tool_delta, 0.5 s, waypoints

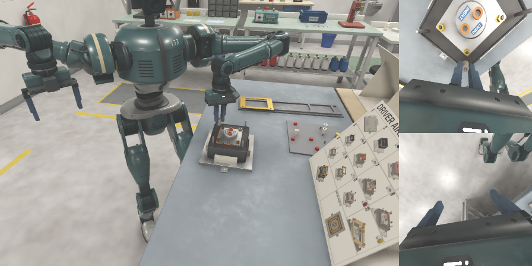R -423 369 671, 0 100 0, 79 0 62, 110. L 82 506 857, 0 100 -1, -95 0 -30, 15. Base. Camera 604, 0 56 83, 100 -1 0

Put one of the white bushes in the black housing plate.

R500500500 L500501504500500500515 B500500500
